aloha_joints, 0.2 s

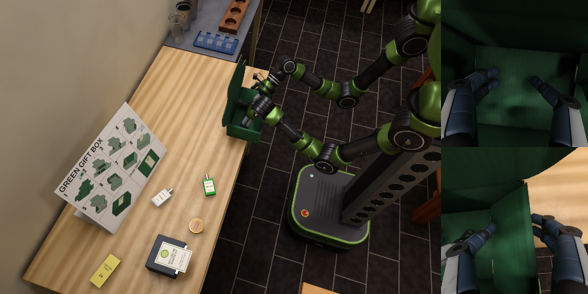R joints -8 11 108 36 -82 94, 626 -86 910, 55 1 -83, -1 -100 -2, 55, tips 0 -39 146, 12 33 146, -12 33 146. L joints -14 18 98 31 -88 103, 622 50 882, 35 6 -93, 1 -100 -6, 51, tips 0 35 145, 12 -33 147, -12 -33 147. Torso joints 577. Base. Camera 492 935 2089, 14 -51 -85, -95 -30 3
[-0.238, 0.321, 1.711, 0.544, -1.540, 1.796, 0.40, 0.000, 0.035, 0.145, 0.012, -0.033, 0.147, -0.012, -0.033, 0.147, -0.147, 0.198, 1.885, 0.625, -1.425, 1.639, 0.44, 0.000, -0.039, 0.146, 0.012, 0.033, 0.146, -0.012, 0.033, 0.146, 0.577, 0.000, 0.000, 0.000]

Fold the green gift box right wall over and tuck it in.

[-0.237, 0.313, 1.679, 0.545, -1.518, 1.779, 0.53, 0.000, 0.045, 0.147, 0.012, -0.033, 0.146, -0.012, -0.044, 0.149, -0.152, 0.215, 1.843, 0.589, -1.410, 1.634, 0.40, 0.000, -0.038, 0.146, 0.012, 0.028, 0.146, -0.012, 0.028, 0.146, 0.576, 0.000, 0.000, 0.000]
